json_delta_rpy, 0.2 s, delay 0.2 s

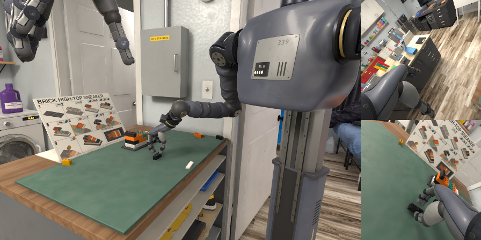R 262 -427 46, 0 0 -100, 50 -87 0, 22, tips 15 28 124, 23 65 125, 6 65 126, -10 40 66, -21 39 59. L 607 53 398, 0 0 -100, -100 0 0, 96, tips 15 12 123, 21 -106 124, 4 -106 125, -13 -107 122, -28 -104 102. Base. Camera 651 352 371, -54 -82 -21, -84 54 2

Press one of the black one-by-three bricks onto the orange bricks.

{"right": {"position": {"x": -0.1, "y": 0.2, "z": -3.4}, "rotation": {"roll": 0.2, "pitch": 0.0, "yaw": -0.1}, "grip": 0.14, "thumb": {"thumb_x": -0.1, "thumb_y": 2.5, "thumb_z": 0.0}, "index": {"index_x": 0.0, "index_y": -2.0, "index_z": 0.0}, "middle": {"middle_x": 0.0, "middle_y": -2.5, "middle_z": -0.5}}}
